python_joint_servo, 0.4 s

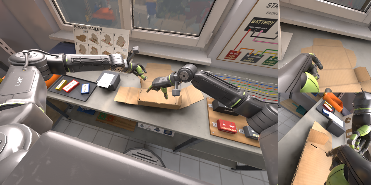R joints 67 25 -79 90 83 -57 -23, 464 19 79, -1 -1 -100, 14 99 -1, 72, tips 15 -12 123, 15 106 123, 6 44 74, -10 40 66, -21 39 59. L joints 80 49 -98 100 60 -33 103, 551 104 123, 0 -74 -68, -93 -26 28, 33, tips 15 -14 109, 15 -80 110, 6 -43 74, -10 -40 66, -22 -39 59. Torso joints 395. Base. Head 16 54. Camera 93 22 594, 56 16 -81, 28 -96 0
right.servo_j([1.168, 0.442, -1.381, 1.573, 1.448, -0.988, -0.402])
right.gripper.move(0.072)
right.move_thumb(0.015, -0.012, 0.123)
right.move_index(0.015, 0.106, 0.123)
right.move_middle(0.006, 0.044, 0.074)
right.move_ring(-0.010, 0.040, 0.066)
right.move_little(-0.021, 0.039, 0.059)
left.servo_j([1.396, 0.848, -1.716, 1.749, 1.045, -0.583, 1.800])
left.gripper.move(0.033)
left.move_thumb(0.015, -0.014, 0.109)
left.move_index(0.015, -0.080, 0.110)
left.move_middle(0.006, -0.043, 0.074)
left.move_ring(-0.010, -0.040, 0.066)
left.move_little(-0.022, -0.039, 0.059)
torso.move(0.395)
base.move(0.000, 0.000, 0.000)
head.move(0.280, 0.947)

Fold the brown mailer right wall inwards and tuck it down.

right.servo_j([1.075, 0.416, -1.431, 1.477, 1.415, -0.880, -0.492])
right.move_thumb(0.015, -0.013, 0.123)
right.move_index(0.016, 0.106, 0.123)
left.servo_j([1.396, 0.847, -1.716, 1.749, 1.044, -0.584, 1.801])
left.move_index(0.015, -0.080, 0.111)
left.move_middle(0.007, -0.043, 0.074)
left.move_little(-0.021, -0.040, 0.059)
